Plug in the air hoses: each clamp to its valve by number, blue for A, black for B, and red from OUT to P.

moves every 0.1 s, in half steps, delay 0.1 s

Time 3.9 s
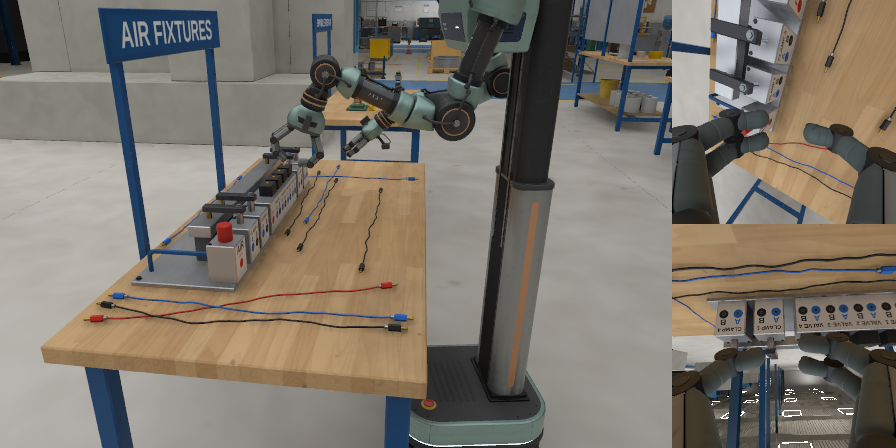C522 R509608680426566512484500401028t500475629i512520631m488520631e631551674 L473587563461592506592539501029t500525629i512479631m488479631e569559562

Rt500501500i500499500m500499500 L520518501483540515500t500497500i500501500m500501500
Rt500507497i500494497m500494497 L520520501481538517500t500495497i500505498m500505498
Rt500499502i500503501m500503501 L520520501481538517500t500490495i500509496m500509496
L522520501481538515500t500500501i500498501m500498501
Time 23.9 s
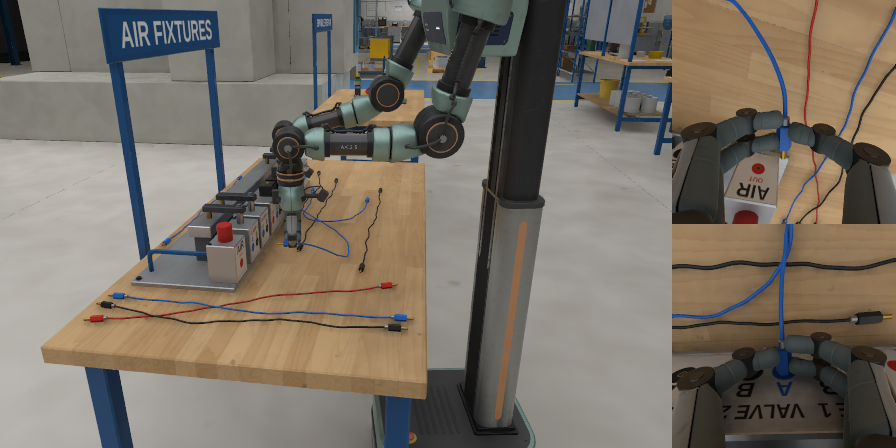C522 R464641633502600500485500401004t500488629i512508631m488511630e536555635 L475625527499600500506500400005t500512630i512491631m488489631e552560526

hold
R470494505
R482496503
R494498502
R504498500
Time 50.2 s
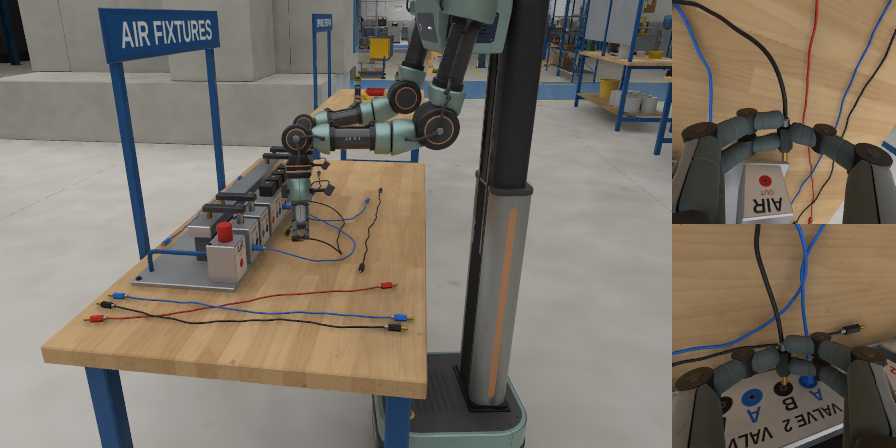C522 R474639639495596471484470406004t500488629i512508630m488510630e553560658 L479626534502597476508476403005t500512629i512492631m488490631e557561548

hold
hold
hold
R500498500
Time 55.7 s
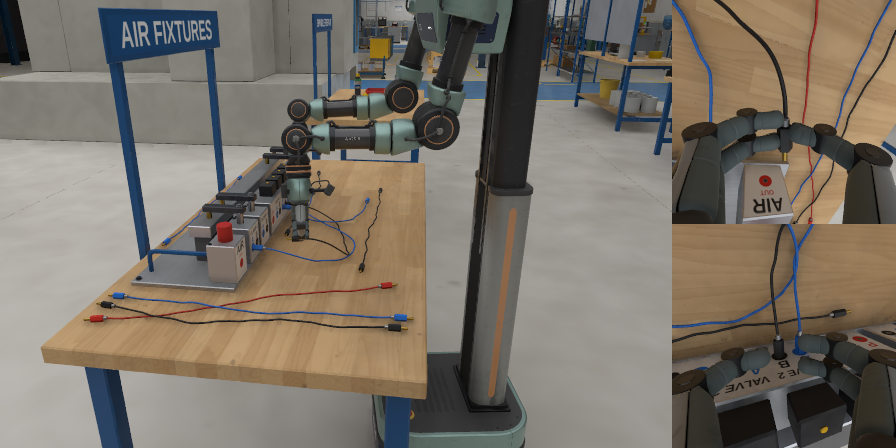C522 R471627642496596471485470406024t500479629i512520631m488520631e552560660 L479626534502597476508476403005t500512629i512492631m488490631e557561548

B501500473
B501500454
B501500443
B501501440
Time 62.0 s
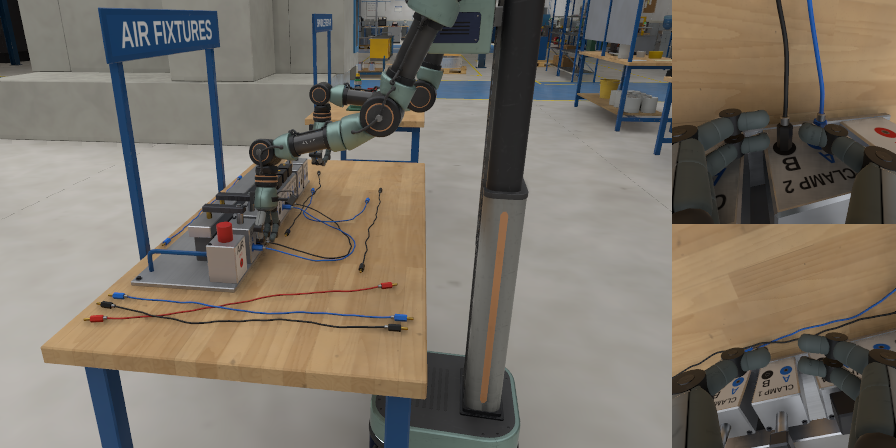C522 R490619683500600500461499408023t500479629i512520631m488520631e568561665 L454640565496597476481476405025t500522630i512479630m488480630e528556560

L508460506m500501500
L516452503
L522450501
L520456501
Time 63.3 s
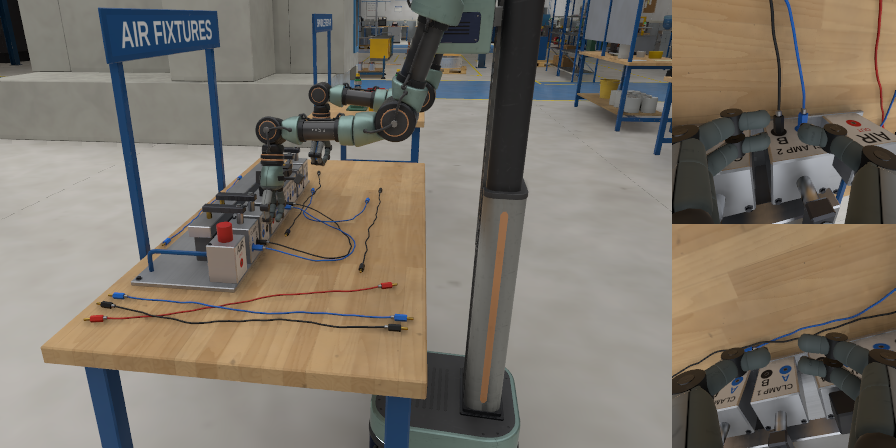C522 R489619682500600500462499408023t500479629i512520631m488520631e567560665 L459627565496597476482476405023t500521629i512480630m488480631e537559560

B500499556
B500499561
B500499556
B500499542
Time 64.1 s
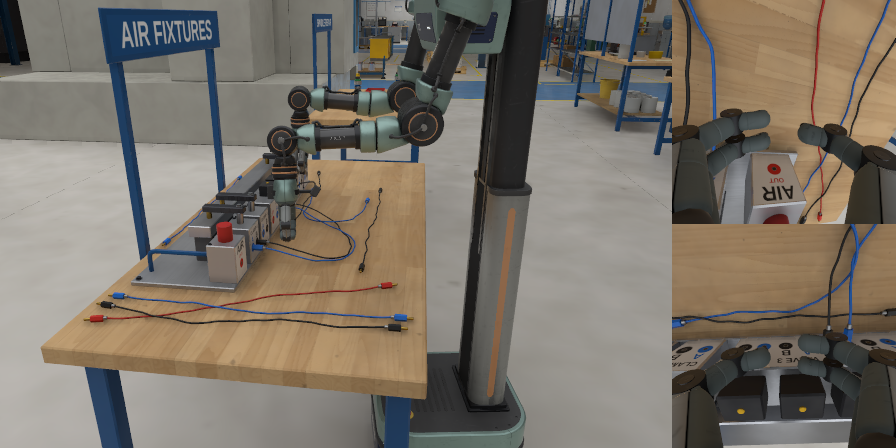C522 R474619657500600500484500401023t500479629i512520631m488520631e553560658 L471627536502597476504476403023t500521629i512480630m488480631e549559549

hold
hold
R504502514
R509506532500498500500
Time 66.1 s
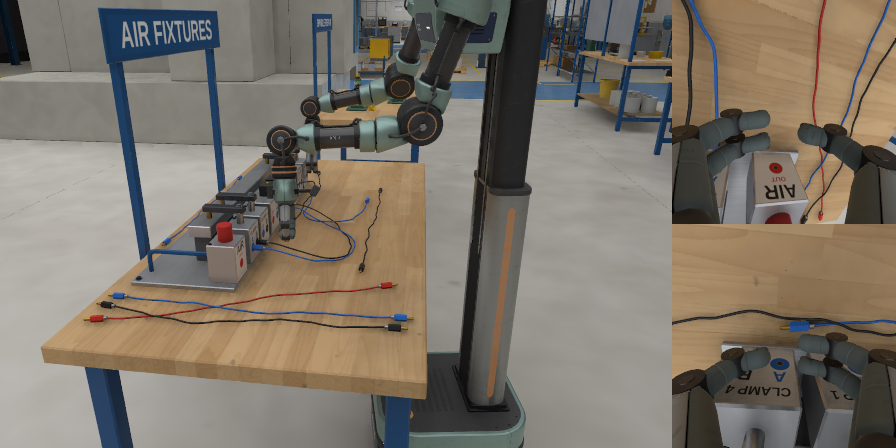C522 R481634713500600500496500400023t500479629i512520631m488520631e556553698 L470627537502597476504476403023t500521629i512480630m488480631e548559549

hold
hold
R502498496
hold
hold
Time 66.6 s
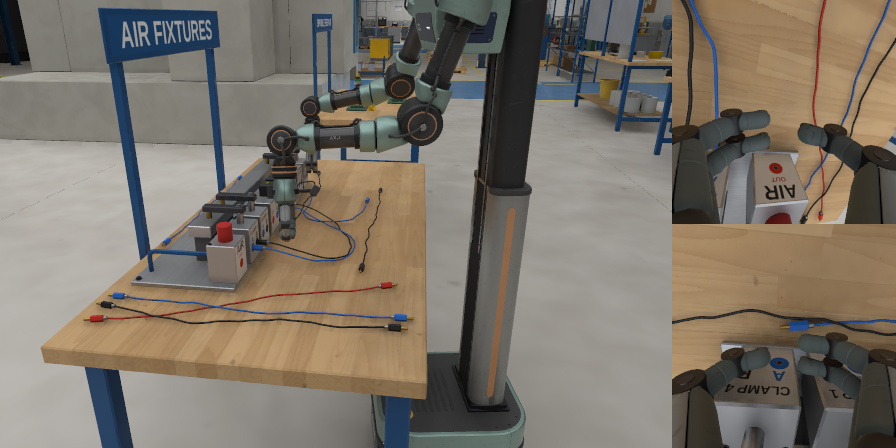C522 R481634713500600500496500400023t500479629i512520631m488520631e556553698 L470627537502597476504476403023t500521629i512480630m488480631e548559549

hold
R502510498
R500524498500498500500
R500542498
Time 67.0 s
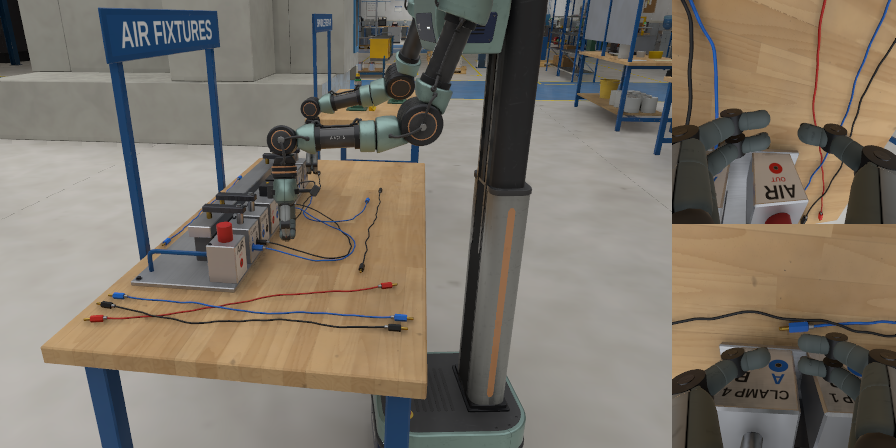C522 R481636713500600500497500400023t500479629i512520631m488520631e556553697 L471627537502597476504476403023t500521629i512480630m488480631e548559549

R500554500500498500500
R502558498
R502548498
R506532498
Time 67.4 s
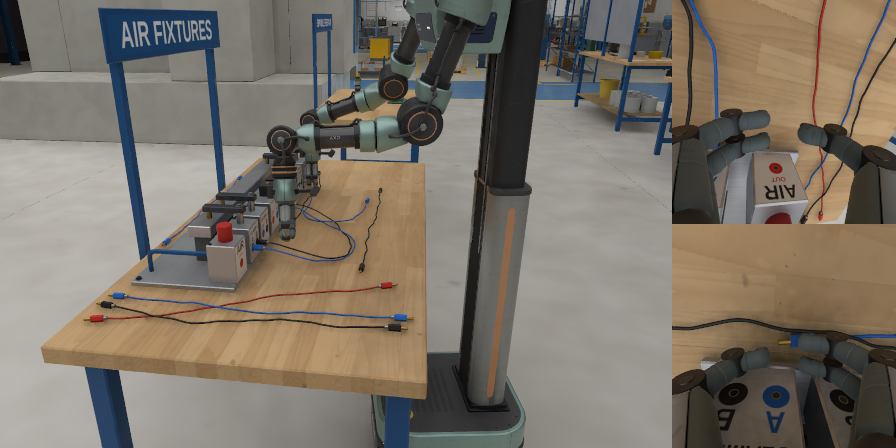C522 R480647713500600499498499400023t500479629i512520631m488520631e550553694 L470627537502597476504476403023t500521629i512480630m488480631e548559549

R512518500
R522506499
R534502499
R542500499
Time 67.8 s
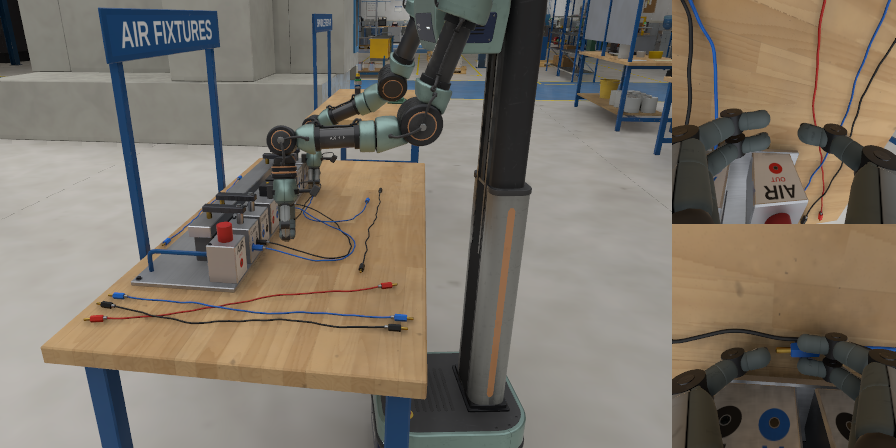C522 R483651713500600500498500400023t500479629i512520630m488519630e549553692 L470627537502597476504476403023t500521629i512480630m488480631e548559549

R544500498
R540498499m500501501
R532492499
R520482499
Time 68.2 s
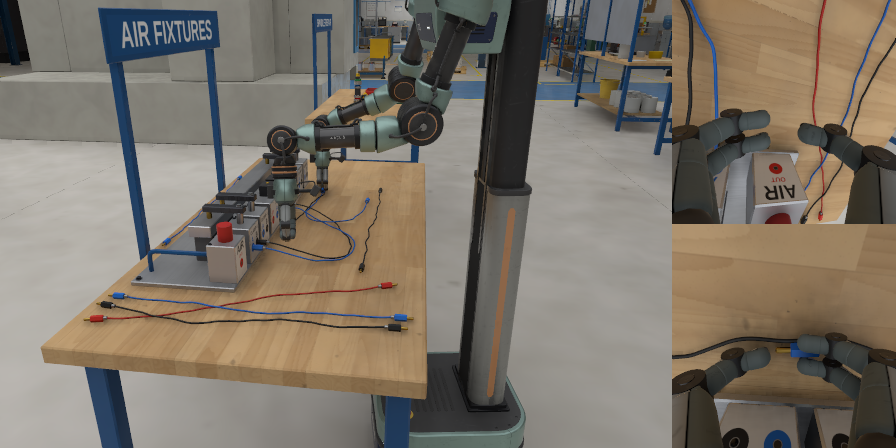C522 R490651712500600500498500400023t500479629i512520631m488519630e558555694 L471627537502597476504476403023t500521629i512480630m488480631e548559549

R508472500
R504470500
R502476498
R502486498
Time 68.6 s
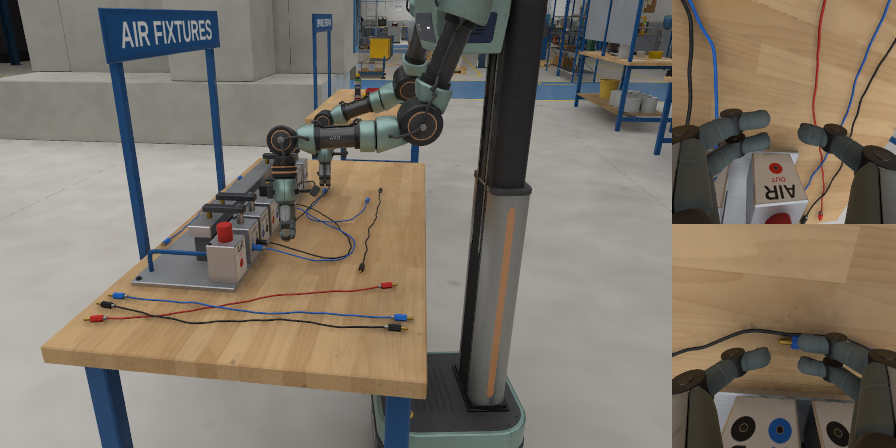C522 R492646713500600500498500400023t500480629i512520631m488520631e563554697 L470627537502597476504476403023t500521629i512480630m488480631e548559549

hold
hold
R502486498t500499500 L504484494504500500500
R502472500 L508464488508500502500
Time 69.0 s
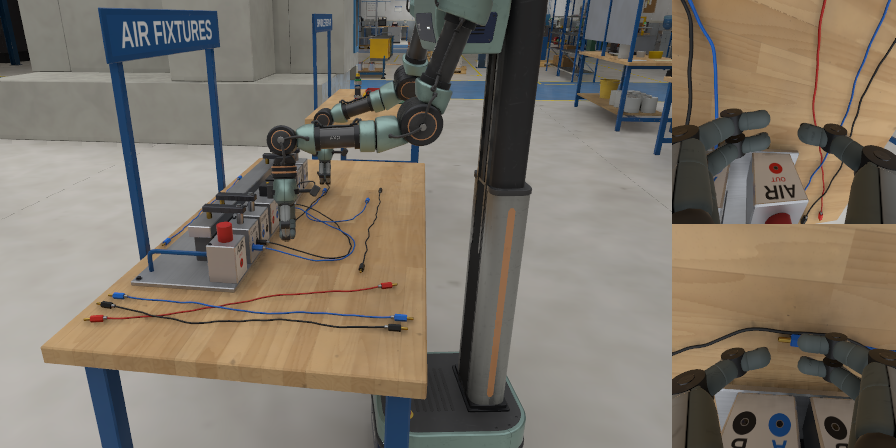C522 R492645713500600500498500400023t500480629i512520631m488520631e563554697 L471627537502597476504476403023t500521629i512480630m488480631e548559549

R504456504500506500500 L511436476516500501500
R506444508500516500500 L515416469522500501500
R510442514500530500500 L515406465524500501500
R513444522500544500500 L517408465524500501500
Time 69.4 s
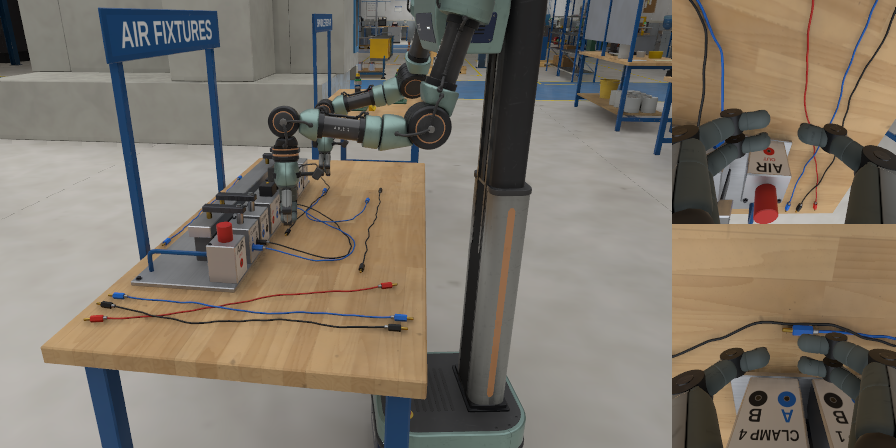C522 R493636714500600500490500400024t500479629i512520631m488520631e567552701 L472613533501599488504488401023t500521629i512480630m488480631e551560542

R515448529500552498500 L511428474518500501500
R515450531500556498500 L507452484512500500500
R515452533500560500500 L504474492506500500500
R515454533500560500500
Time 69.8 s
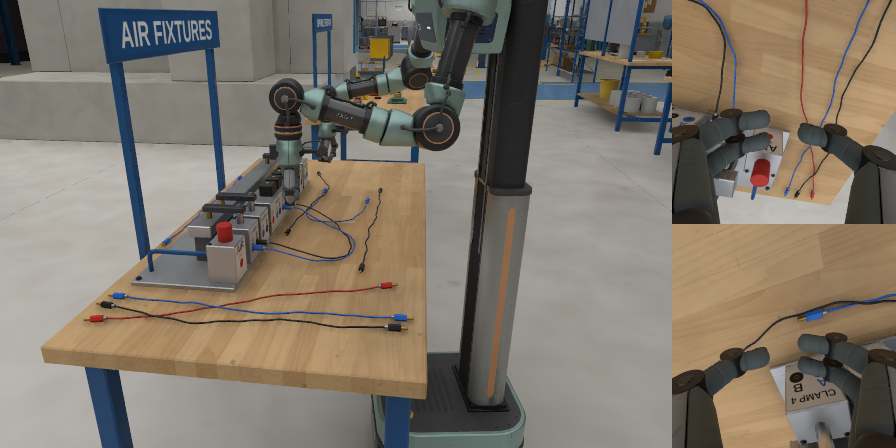C522 R495625720501600500454500411024t500479629i512520631m488520631e571547710 L474599528500600499504499400023t500521629i512480630m488480631e552559528

R517452533500558500500
R517452531500558500500
R517450531500560500500
R517450531500560500500
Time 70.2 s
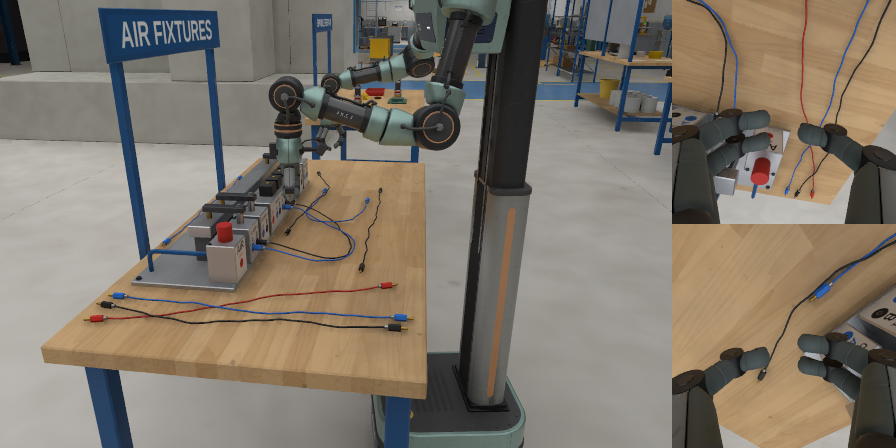C522 R498616727500600500421500438024t500479629i512520631m488520631e574537721 L474599528500600500504500400023t500521629i512480630m488480631e552558527

R515452529500556500500
R513456528500552500500
R513466522500540500500
R508476514500528500500
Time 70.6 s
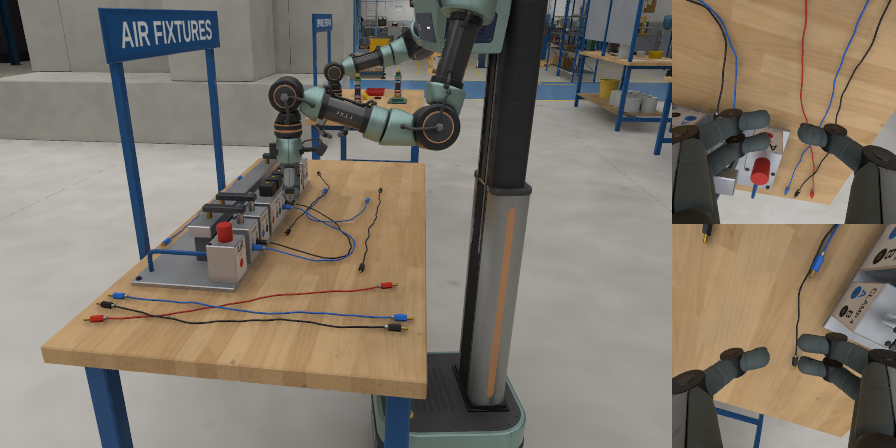C522 R501606733501600500404501473024t500479629i512520631m488520631e576524731 L474599528500600500504500400023t500521629i512480630m488480631e552558527

hold
R504494500500504500500
hold
hold
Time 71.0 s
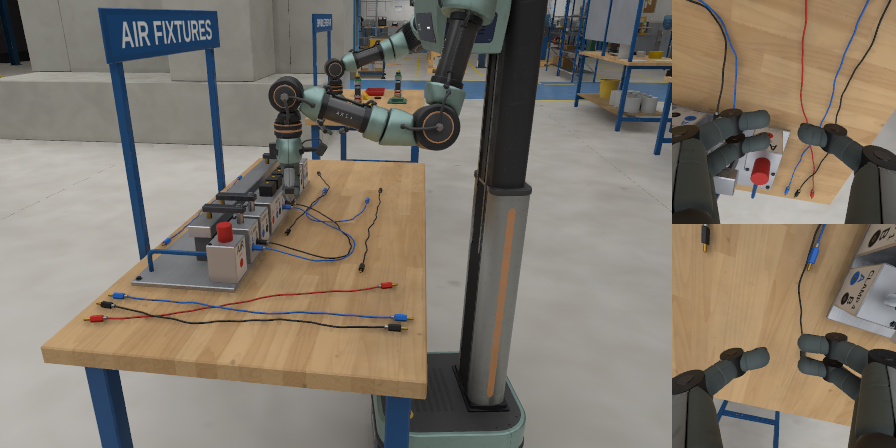C522 R502604735501600500402501481024t500479629i512520631m488520631e576518734 L474599528500600500504500400023t500521629i512480630m488480631e552558527

hold
hold
hold
L504498496
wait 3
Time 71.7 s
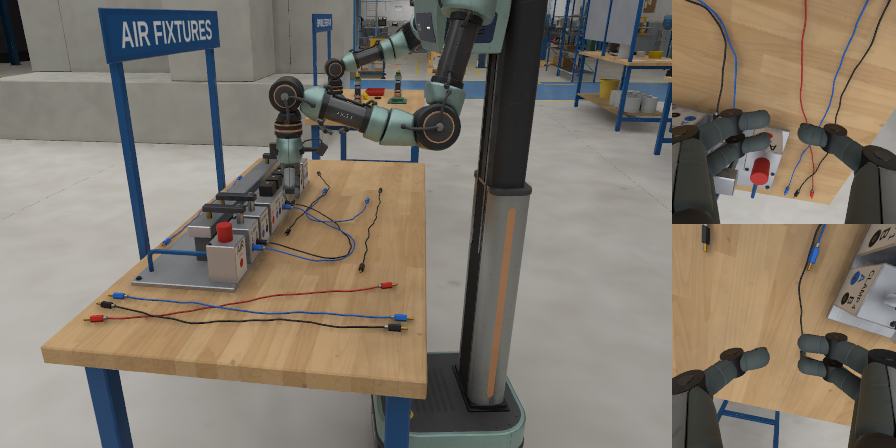C522 R502604735501600500402501481024t500479629i512520631m488520631e576518734 L475599528500600500504500400023t500521629i512480630m488480631e552558527

R502502498 L502502498
R502512498e500516500 L502514498e498512498
R502526498e500528500 L502528498e498530498
R502540498e500542500 L502542500e498542500
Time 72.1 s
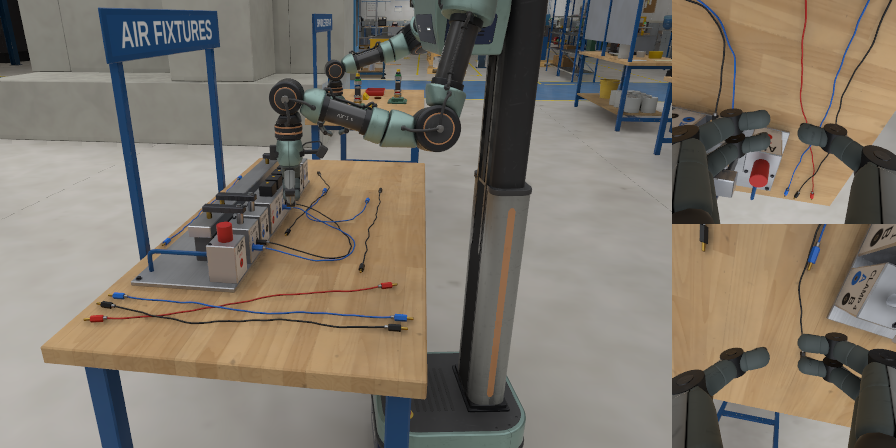C522 R502607735500600500402500481024t500479629i512520631m488520631e576520734 L475601528500600500504500400023t500521629i512480630m488480631e552559527

R502550498e500556494 L500550500e500544500
R502552498e502558492 L500552498e500544500
R502546498e500550496 L502548498e500544500
R502542500e500546498 L504544498e500544500
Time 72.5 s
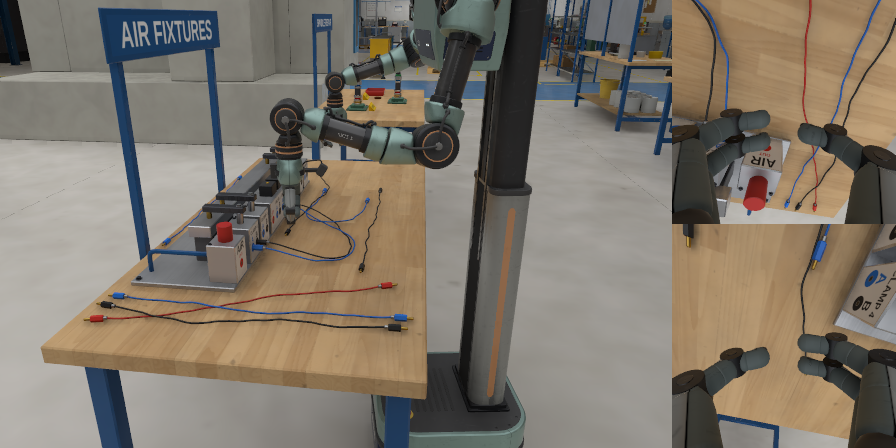C522 R502617734501600500402501481024t500479629i512520631m488520631e576530733 L474612528500600500504500400023t500521629i512480630m488480631e552568527

R502540500e500544500 L504542498e500542500
R502540498e500542500 L502540498e498542498
R502540498e500544500 L502540498e498542498
R502540498e500544500 L502540500e498542500
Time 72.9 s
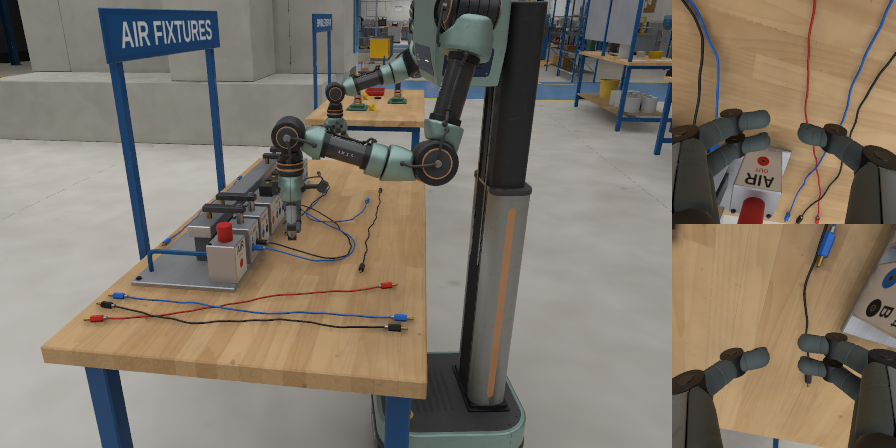C522 R502626734500600500402500481024t500479629i512520631m488520631e576540733 L475621528500600500504500400023t500521629i512480630m488480631e553577527

R502540498e500542500 L502542500e498542500
R502530498e498532506 L502534498e496542498
R502520498e498518508 L502520498e496534496
hold
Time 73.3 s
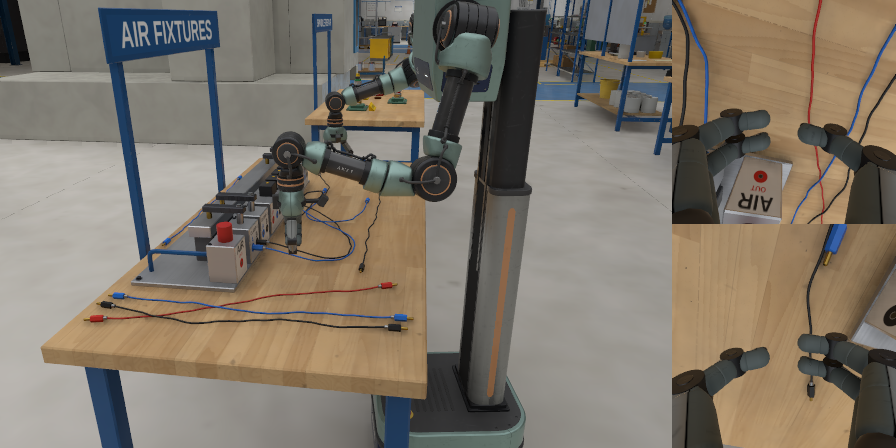C522 R502634734500600500402501481024t500479629i512520631m488520631e576548733 L475629528500600500504500400023t500521629i512480630m488480631e552586527

hold
L502500498
hold
hold
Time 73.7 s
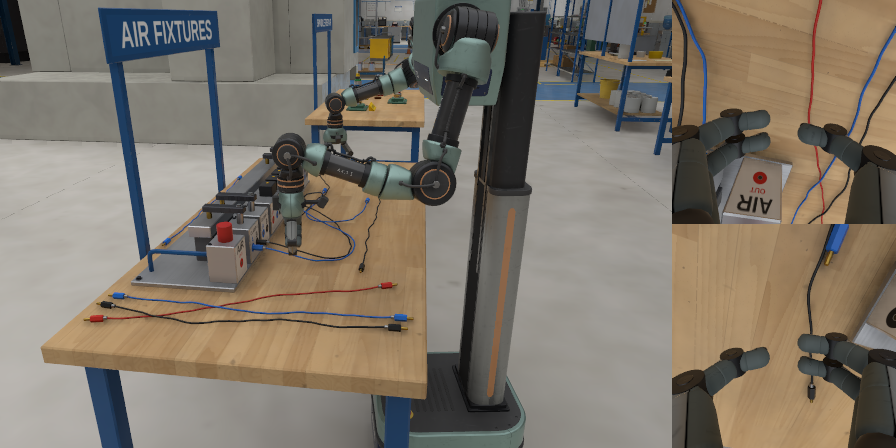C522 R501635734501600500402501481024t500479629i512520631m488520631e576549734 L475629528500600500504500400023t500521629i512480630m488480631e552589527

R490498500
R474500499
R462508499500502502500
R458516499
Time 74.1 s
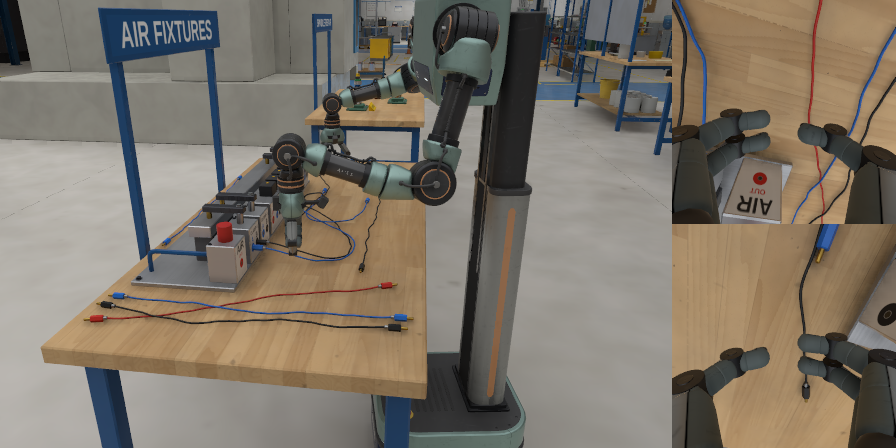C522 R498635735500600500402500481024t500479629i512520631m488520631e575553732 L475629528500600500504500400023t500521629i512480630m488480631e552589527

R468530499
R484542497
R496550498
R502550498
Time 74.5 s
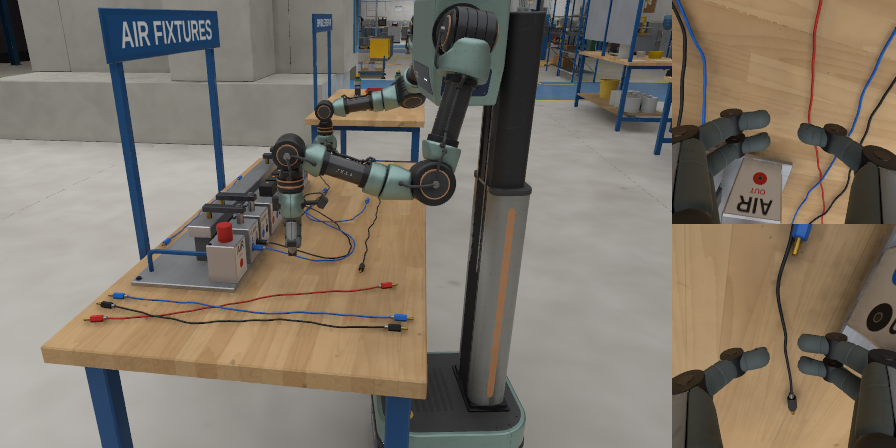C522 R492642735500600500402500482024t500479629i512520631m488520631e569564724 L474629528500600500504500400023t500521629i512480630m488480631e552589527

R502544498
R502534498
R500520500
R502512500
